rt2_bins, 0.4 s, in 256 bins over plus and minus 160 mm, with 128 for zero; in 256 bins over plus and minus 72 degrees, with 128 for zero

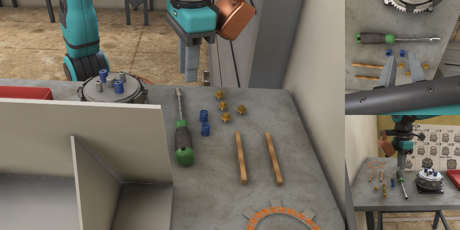R 576 326 116, 0 0 -100, -96 -26 0, 24. Camera 1064 285 391, -79 2 -61, 3 100 0

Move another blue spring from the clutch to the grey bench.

0 130 63 128 128 128 74 199
